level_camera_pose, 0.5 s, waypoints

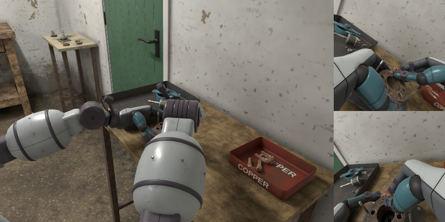R 40 455 759, -39 71 58, 83 0 56, 0, tips 22 48 152, 25 67 155, 9 53 85. L -3 483 748, 82 41 -39, -44 2 -90, 86, tips 25 -5 154, 31 -111 155, 8 -112 154. Camera 532, 0 48 88, 100 -1 0
R510614440461571558583500556000t500500500i500500500m500500500 L499621437582541461456502410086t500500500i500500500m500500500

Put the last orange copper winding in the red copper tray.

R510602440460571558582500557000t505539479i509459476m500501495 L500623437582542460456499410071t500451492i498530498m497516499
